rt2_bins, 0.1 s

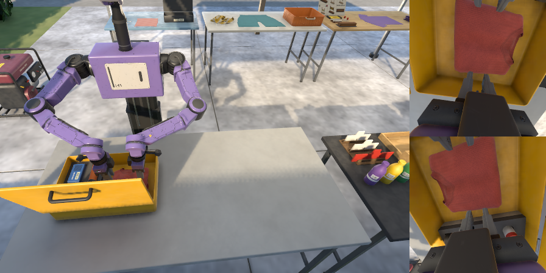R 533 -96 113, -1 7 -100, 100 -2 -1, 24. L 530 46 112, -1 -7 -100, -100 2 1, 24. Base. Camera 1203 246 999, -71 11 -70, 12 99 3

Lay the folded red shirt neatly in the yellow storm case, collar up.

0 131 129 120 127 128 128 190 131 127 120 128 128 128 190 128 128 128
